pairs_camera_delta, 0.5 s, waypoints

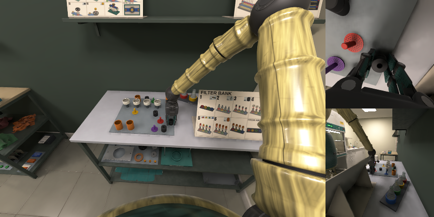R 58 89 845, 0 77 64, 100 -1 2, 34. Base. Head -13 40. Camera 646, 0 -76 -64

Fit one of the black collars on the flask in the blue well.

position x=+1 y=-32 z=-4 rotation rx=+0.0 ry=+0.1 rz=-0.1 grip=-8
